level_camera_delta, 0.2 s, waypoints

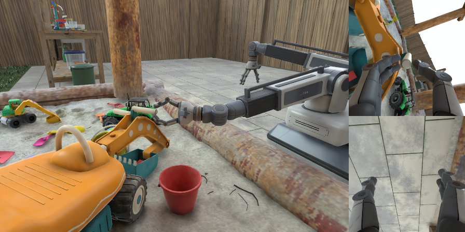R 547 333 1606, 0 100 0, -91 0 -42, 126, tips 0 -75 146, 12 74 147, -12 74 147. L -69 299 849, -99 1 17, 5 -93 36, 26, tips 0 22 146, 12 -21 147, -12 -21 147. Camera 601, 0 35 94, 100 0 0

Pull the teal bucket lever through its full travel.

R500500500 L482500509500500500493t500493498i500505498m500505498
